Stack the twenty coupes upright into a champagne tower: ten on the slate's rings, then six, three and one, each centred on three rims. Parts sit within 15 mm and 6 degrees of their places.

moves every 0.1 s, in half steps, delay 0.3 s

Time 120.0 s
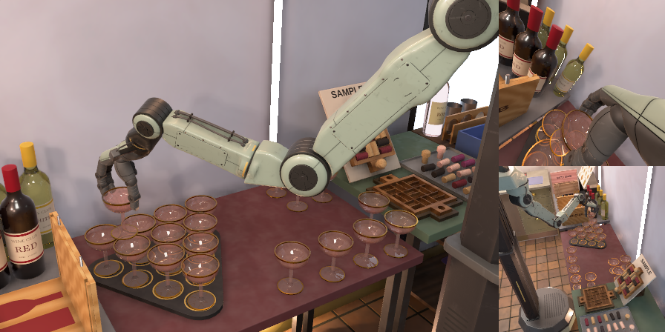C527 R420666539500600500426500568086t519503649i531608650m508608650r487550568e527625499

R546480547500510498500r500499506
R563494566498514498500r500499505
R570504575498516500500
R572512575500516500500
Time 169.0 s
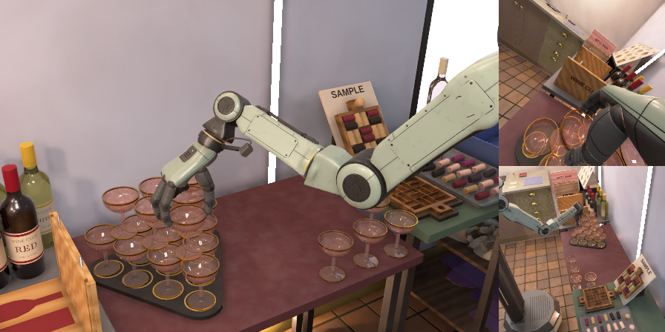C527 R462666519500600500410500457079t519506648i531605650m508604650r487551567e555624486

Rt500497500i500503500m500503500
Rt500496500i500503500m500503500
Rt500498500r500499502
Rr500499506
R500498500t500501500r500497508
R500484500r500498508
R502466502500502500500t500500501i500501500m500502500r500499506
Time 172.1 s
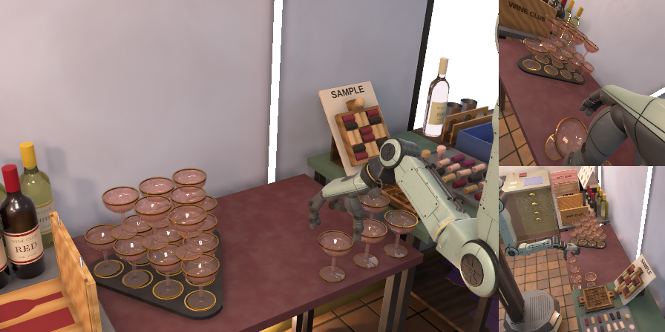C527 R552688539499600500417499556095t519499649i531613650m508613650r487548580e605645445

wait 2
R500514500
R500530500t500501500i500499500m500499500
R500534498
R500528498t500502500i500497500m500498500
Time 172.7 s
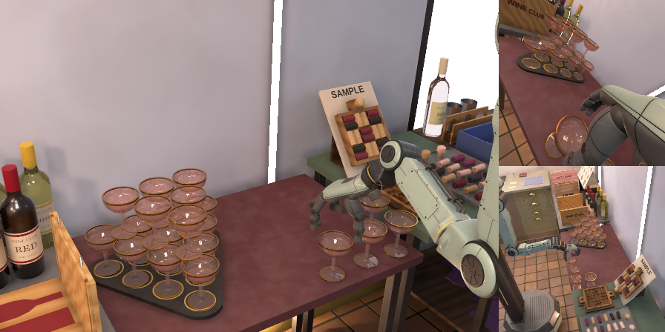C527 R553689539500600500418500557095t519499649i531613650m508613650r487548580e605645445

R500518498t500505500i500494500m500495500
R500508500t500508500i500492500m500492500
Rt500510500m500490500
Rt501500500i500494500m500495500
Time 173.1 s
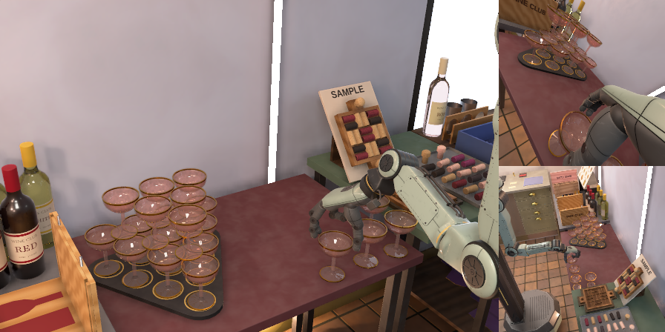C527 R553695539500600500418500557092t519500649i531611650m508612650r487548580e606645444

Rt500502500i499498500m500499500
Rt500508500i499496500m500498499r500500498
Rt500515500i499495500m500496499r500500496
Rt500515500i500494500m500495499
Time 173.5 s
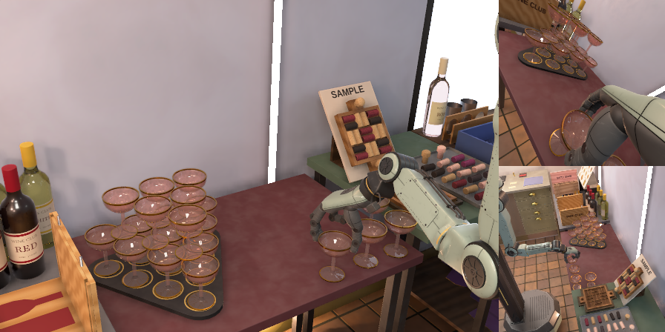C527 R553696539500600500418500557080t520505649i531604650m508604650r487548580e606645444

R500498500t501515500i500492500m500493499r500500496
R500484500r500500497
R500466500r500500497
R496442501r500501497
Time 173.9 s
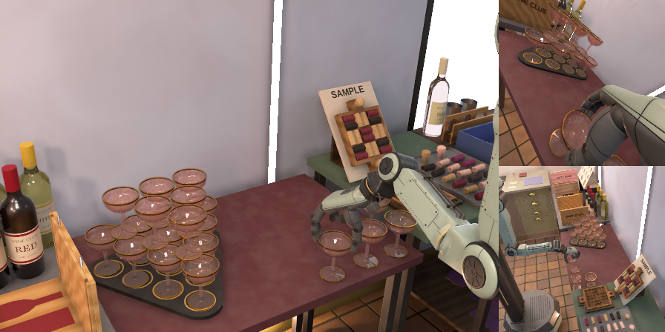C527 R553696539500600500418500557078t519507648i531604650m508604650r487548576e606645444

R490422501498500500500
R476408501i499492500r500501497
R461404502
R447408502r500501498
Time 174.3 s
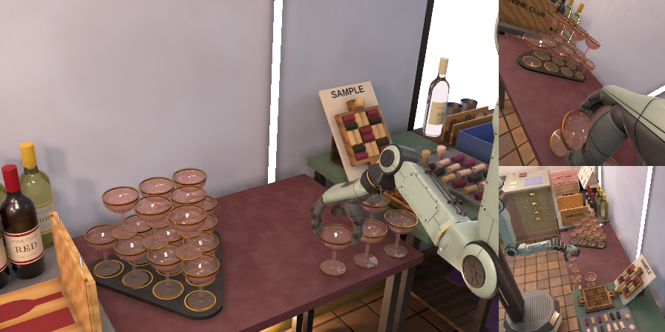C527 R552689539500600500418499557078t519507649i531604650m508604649r487549572e605645445

R435414501
R425422501500500500500r500502498
R419430502
R415436502
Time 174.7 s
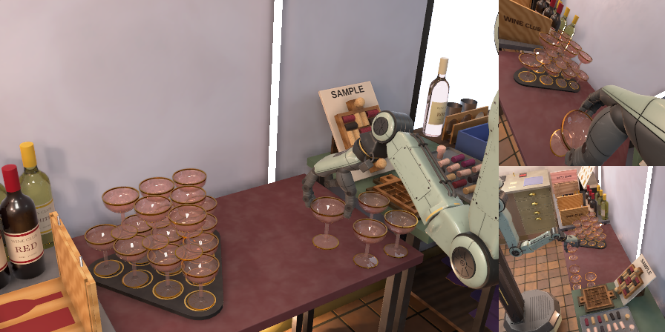C527 R544669539500600500418500557078t519507649i531604650m508604649r487550569e602645453

R411442501
R407448503
R405452502
R401456502
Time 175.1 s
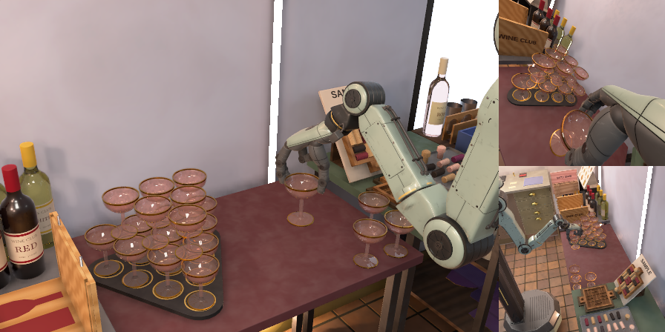C527 R527653540500600500418500557078t519507649i531604650m508604649r487552567e593643466

R401460502
R401462502
R401462502
R401462502
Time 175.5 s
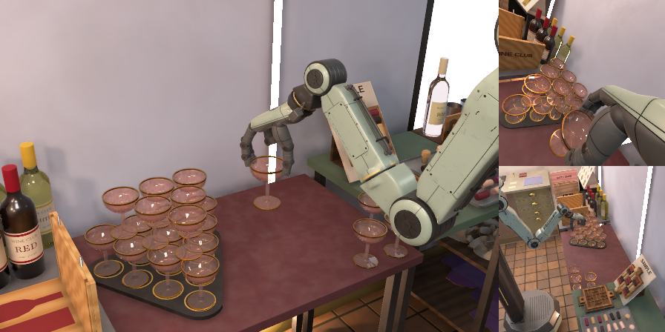C527 R505643540501600500418501557078t519507649i531604650m508604649r487552567e579638477

R399464501
R399466501
R399468501
R399472501
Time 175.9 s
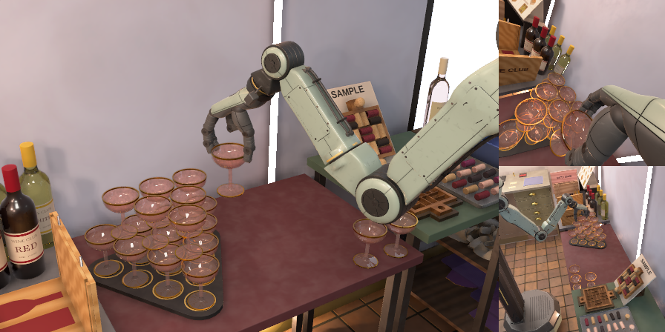C527 R483634540501600500418501557078t519507649i531604650m508604649r487552567e562630484

R396476503
R396484503
R398496503
R415516504
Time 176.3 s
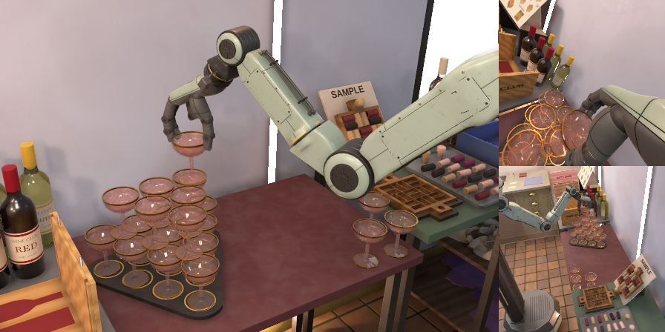C527 R460628540501600499418501557078t519507649i531604650m508604649r487552567e546618488

R437532503
R465536503
R488530502
R500518502
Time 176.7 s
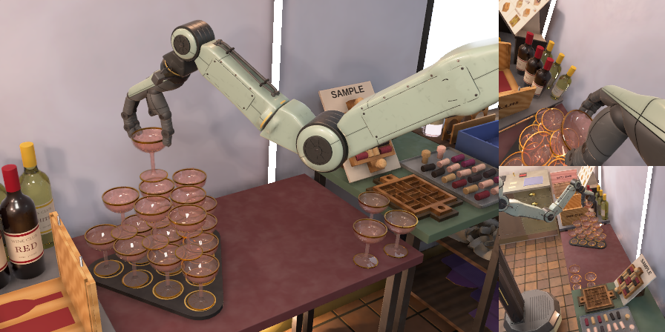C527 R438627540501600499418501557078t519507649i531604650m508604649r487552567e533605489

hold
hold
hold
hold
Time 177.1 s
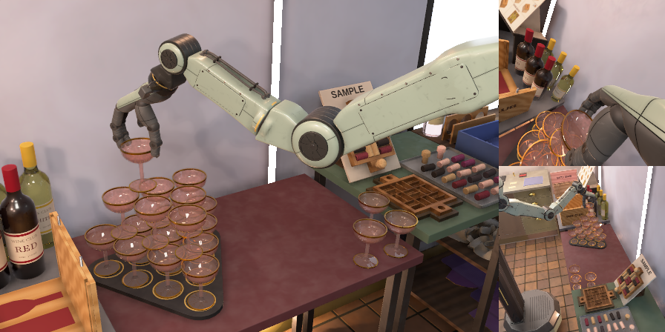C527 R433633541501600500418501557078t519507649i531604650m508604649r487552567e532604489

R502500502
hold
R502498500
hold
hold
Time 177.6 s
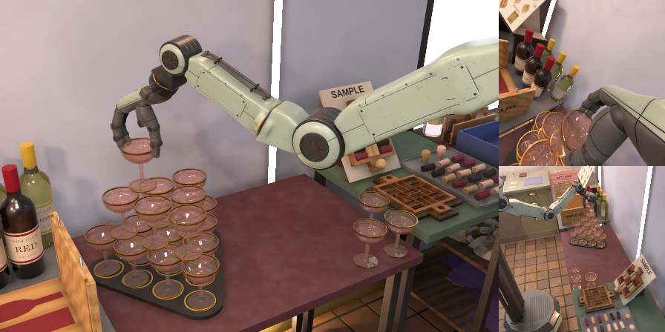C527 R433633541500600500418500557078t519507649i531604650m508604649r487552567e532604489

R500512498
R500522498
R500524498
R500516498
R502510498
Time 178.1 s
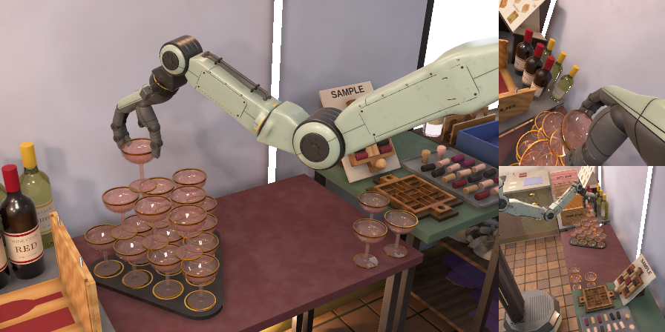C527 R433634541500600500418500557078t519507649i531604650m508604649r487552567e532605489

R502506500t501511500i499494500m500495500
Rt500504500i500498500m500498500
Rt500499500i500501500m500501500
hold
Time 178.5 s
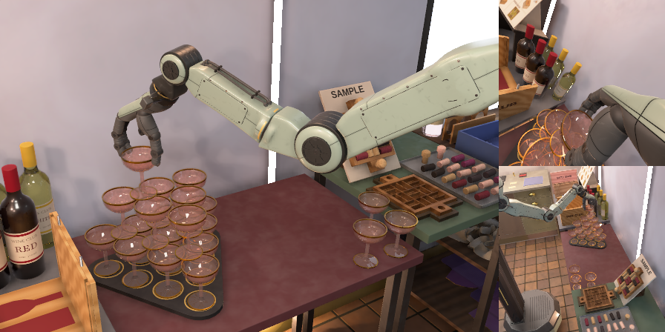C527 R433639540500600500418500557078t519507649i531604650m508604649r487552567e533606488

Ri500501500m500501500
Rt500499500i500501500m500501500
Rt500497500i500503500m500503500
hold
R500500500t500499500i500503500r500499503
Ri500501500r500498506
R500498500t500501500r500499506
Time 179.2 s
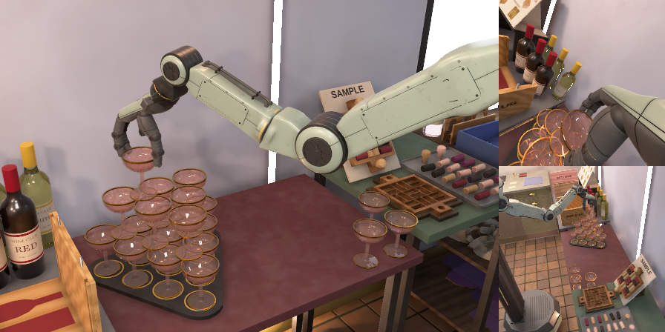C527 R433639541500600500418500557085t519503648i531607650m509607649r487552567e533606488

R500484500r500499507
R506468501500502500500t501500500i499501500m500501500r500499506
R525456508500506500500t500496500i499505500m500505500r500498505
R548454515500512500500t500496500
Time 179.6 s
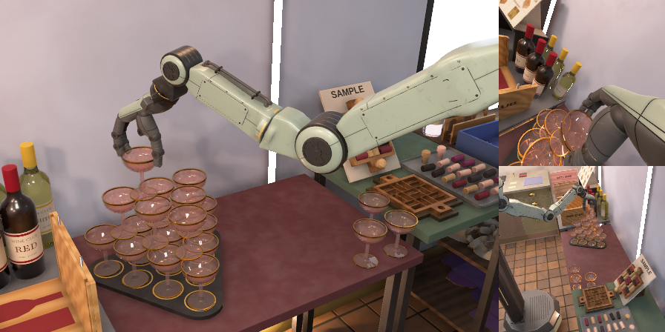C527 R433639541500600500418500557086t519503648i531609650m509608649r487550573e533606488

R575474525500514500500
R594498532498514498500
R602516535498514498500
R600526535500514498500
